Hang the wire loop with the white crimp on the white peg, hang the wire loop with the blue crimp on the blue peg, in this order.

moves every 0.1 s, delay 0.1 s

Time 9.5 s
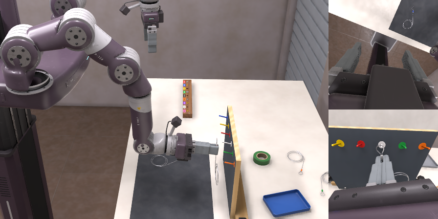C533 R544714529599510496498479402004e471642531 L488663611500600500515500401094e443553617

hold
hold
hold
hold
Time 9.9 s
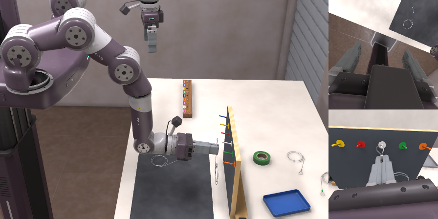C533 R544714530599510496498479402004e471641531 L488663612500600500515500401094e443553617

hold
hold
hold
hold
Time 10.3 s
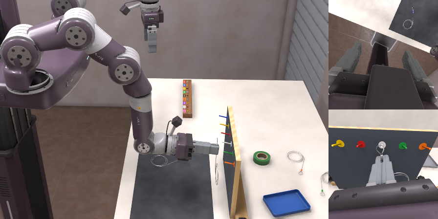C533 R544714530599510496498479402004e471641531 L488663612500600500515500401094e443553617

hold
hold
R506501498
R512503497
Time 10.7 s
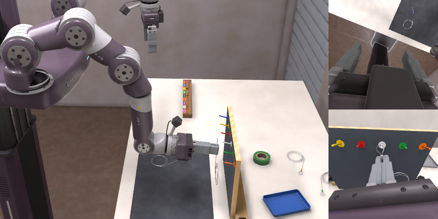C533 R544714530599510496498479402004e471641531 L488663612500600500515500401094e443553617

R514504497
R513503498
R510504499
R507504500
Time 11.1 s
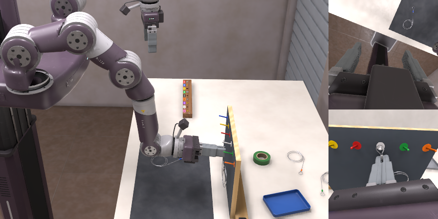C533 R550715528599509496498479402004e472645530 L488663612500600500515500401094e443553617

R504502500
hold
hold
hold
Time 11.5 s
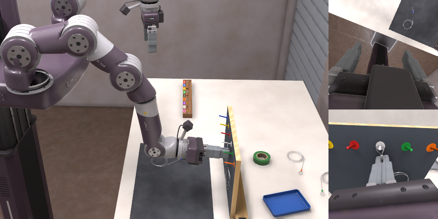C533 R552717528599510496498479402004e472646530 L488663612500600500515500401094e443553617

hold
hold
hold
hold
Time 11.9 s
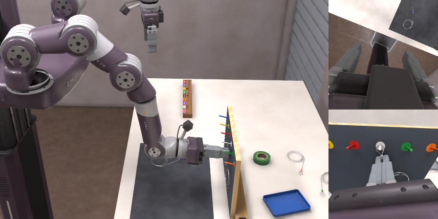C533 R552717528599510496498479402004e472646530 L488663612500600500515500401094e443553617

hold
hold
hold
hold
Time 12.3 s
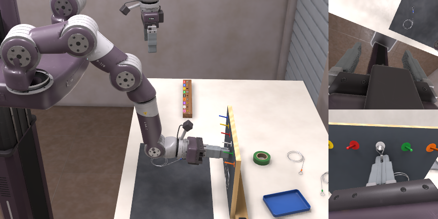C533 R552717528599510496498479402004e472646530 L488663612500600500515500401094e443553617

hold
R499499500500500500540
R499499500500500500540
R499499500500500500526
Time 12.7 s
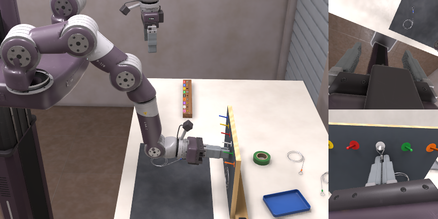C533 R552717528599510496498479402020e472646530 L488663612500600500515500401094e443553617

hold
R495498500
R486497500
R477497500
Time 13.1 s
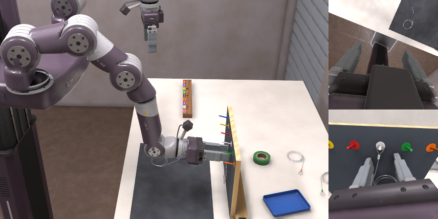C533 R552717528599510496498479402046e472646530 L488663612500600500515500401094e443553617

R471496501
R471496501
R477497500500500499500
R485498500
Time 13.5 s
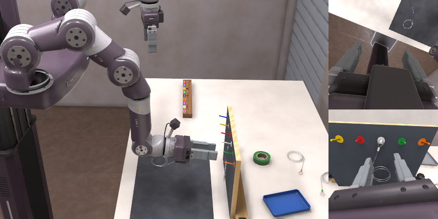C533 R541716529599510496498479402046e470643531 L488663612500600500515500401094e443553617

hold
R498499500
hold
hold
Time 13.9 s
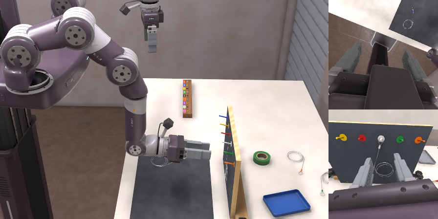C533 R537715529599510496498479402046e470642531 L488663612500600500515500401094e443553617

hold
hold
hold
hold
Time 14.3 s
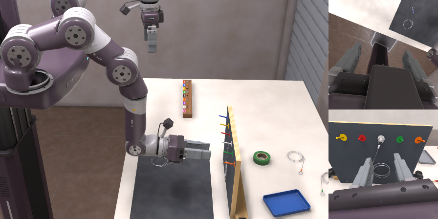C533 R537715529599510496498479402046e470642531 L488663612500600500515500401094e443553617

hold
hold
R498499500
hold
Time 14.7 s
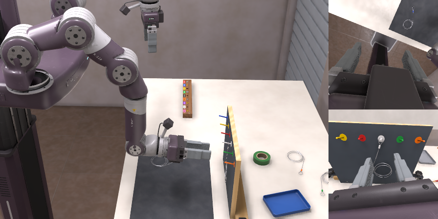C533 R537715529599510496498479402046e470642531 L488663612500600500515500401094e443553617

hold
R498500503500499504500
R496502505499499509500
R493504509499498514500
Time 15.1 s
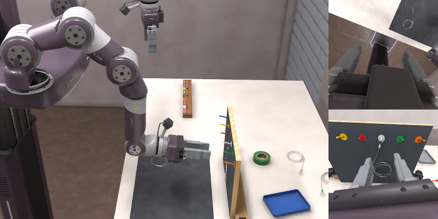C533 R537716530599512496499479402046e470641531 L488663612500600500515500401094e443553617

R492506512500497517500
R491507514500496518500
R490508515499495519500
R489509517499494519500
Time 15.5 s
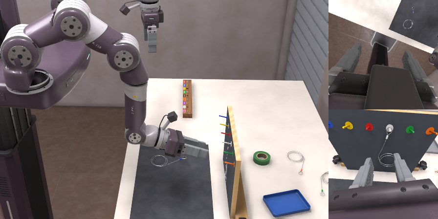C533 R534718534594534500508479403046e471631534 L488663612500600500515500401094e443553617

R489509517499494519500
R489509518498494519500
R489508517498494518500
R492505511499496512500e509488506 Le500500501
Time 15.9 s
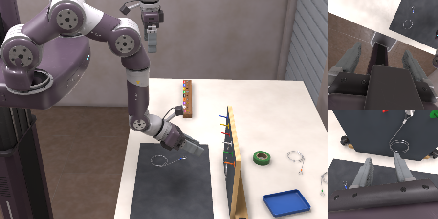C533 R530723542581558507521481404046e472621537 L488663612500600500515500401094e443553617

Re512494504
Re511498502 Le503499500
R500500500500500500482e510499502 Le502501500
R495504506499498506500e507496505 Le500502500
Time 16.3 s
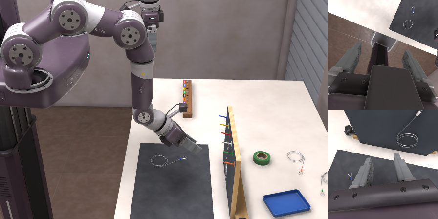C533 R528724545574567509527483405046e475618538 L488663612500600500515500401094e443552617

R491507514497495513500
R489509519496493516500
R488510521496492517500
R487510521496493518500
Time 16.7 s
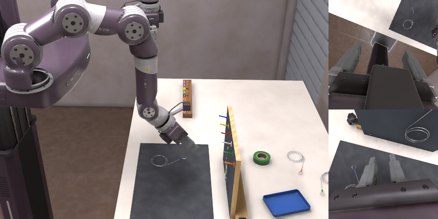C533 R526727550563577510535484408028e477615542 L488663612500600500515500401094e443552617

R487510521495493518500
R487511521495493518500
R488511521495493518500
R488510521495494517500
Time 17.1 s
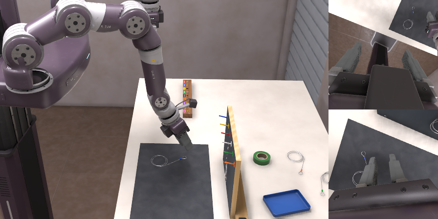C533 R521732559539591510548489413028e477614548 L488663612500600500515500401094e443553617

R489509519495494516500
R490511517494495515500
R491515517494495514500
R492519513495495513500
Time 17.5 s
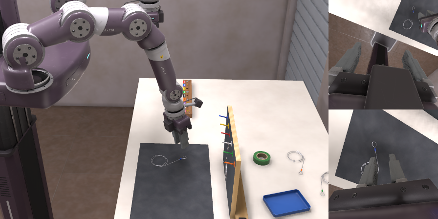C533 R516738568513599504558496419028e477622555 L488663612500600500515500401094e443552617

R495520506497497509500
R497516500498499505500
R498508499
hold
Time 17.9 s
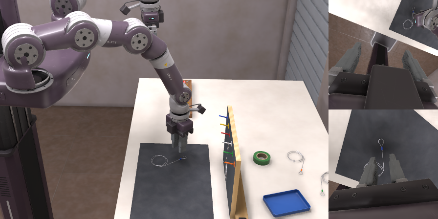C533 R515746571500600499561499421028e477632557 L488663612500600500515500401094e443552617

R499499499501500500500
hold
hold
hold
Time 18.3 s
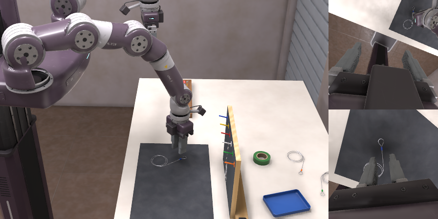C533 R514746571500600500561500421028e477632556 L488663612500600500515500401094e443552617

hold
R499509500500502499500
R498520501500504499500
R497525501500505500500
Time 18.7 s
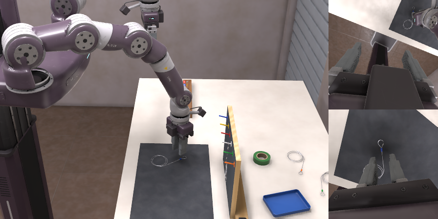C533 R514749571500600500560500420028e477633556 L488663612500600500515500401094e443552617

R498523501500504500500
R499518500
R498513499
hold
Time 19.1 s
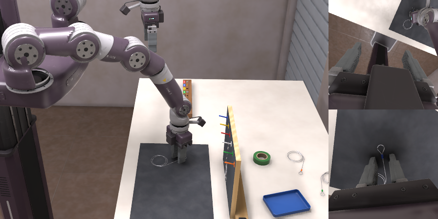C533 R514758572500600499556500417028e475645556 L488663612500600500515500401094e443552617

R499501499
R499501500500500500472
hold
R499501499
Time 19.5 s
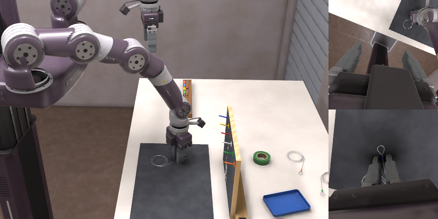C533 R514758572500600500556500417004e475646556 L488663612500600500515500401094e443553617

R498501499500500500500
hold
L499499499
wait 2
R499489499501500497500
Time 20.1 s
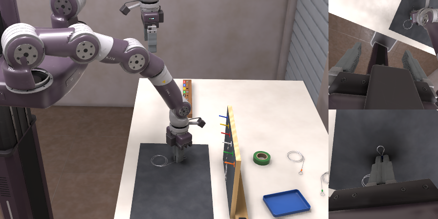C533 R514759572501600500556500417004e475646556 L488663612500600500515500401094e443553617

R499477499502500494500
R500466499504500491500
R500463498505501490500
R503468497506501487500
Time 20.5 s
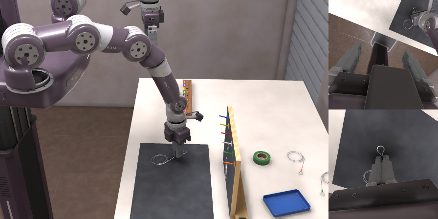C533 R514751572509600503556498417004e476634557 L489663612500600500515500401094e443553617

R506476497507501484500
R508481496507502483500e492484493
R508481496507502483500
R508480496507502483500
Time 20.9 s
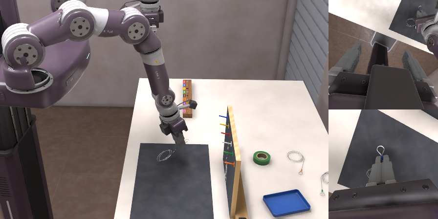C533 R517740571531594512553493416004e475621555 L488663612500600500515500401094e443553617

R508480496507503483500
R508481497507506483500
R508482498506508483500
R508482498505509484500
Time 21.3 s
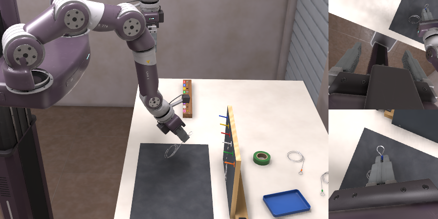C533 R521731569554582518546489412004e473617552 L488663612500600500515500401094e443553617

R508481498505509484500
R508482498504509483500
R508482498503509483500
R509482497501508482500
